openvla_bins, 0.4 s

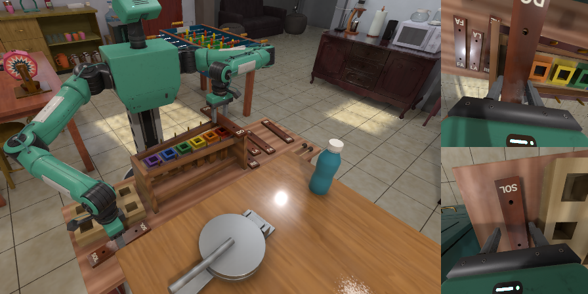R -354 311 814, -2 79 62, -68 -46 57, 63. L -4 -131 1059, -1 78 62, -79 37 -49, 48. Base. Camera 800, 2 -79 -62

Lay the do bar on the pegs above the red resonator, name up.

129 132 134 128 128 128 145 129 132 133 127 127 129 91 128 128 128
